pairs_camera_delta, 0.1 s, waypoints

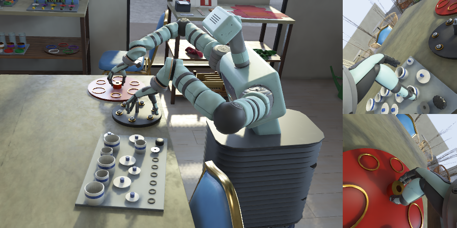R -268 -151 1782, -7 88 48, -98 3 -20, 35, tips 13 16 104, 17 64 105, 3 64 105. L -103 -10 1292, -7 88 48, 99 11 -6, 81, tips 12 10 103, 18 -87 105, 3 -90 106. Base. Camera 765, 7 -88 -48

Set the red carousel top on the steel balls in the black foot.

R: position x=+1 y=-20 z=-12 grip=-15 thumb thumb_x=+2 thumb_y=+27 thumb_z=-8 index index_x=-1 index_y=-18 index_z=-4 middle middle_x=+0 middle_y=-9 middle_z=-2 | L: position x=+0 y=-1 z=+0 thumb thumb_x=+0 thumb_y=+0 thumb_z=+0 index index_x=+0 index_y=-1 index_z=-1 middle middle_x=+0 middle_y=+1 middle_z=+0 | base forward=+0 left=+0 turn_left=+0.0
